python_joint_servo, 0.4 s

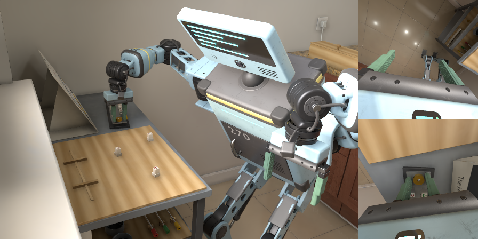R joints 101 112 -68 123 -83 85 116, 306 -535 43, 1 0 -100, 97 -23 1, 34. L joints 16 127 39 113 128 -90 41, 421 323 229, 0 0 -100, 0 -100 0, 110. Torso joints 288. Base. Camera 1056 626 697, -62 -65 -43, -74 68 3
right.servo_j([1.770, 1.949, -1.193, 2.140, -1.449, 1.485, 2.017])
right.gripper.move(0.034)
left.servo_j([0.283, 2.216, 0.678, 1.966, 2.234, -1.565, 0.716])
left.gripper.move(0.110)
torso.move(0.288)
base.move(0.000, 0.000, 0.000)

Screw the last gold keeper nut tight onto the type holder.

right.servo_j([1.812, 1.944, -1.222, 2.144, -1.462, 1.498, 1.426])
right.gripper.move(0.000)
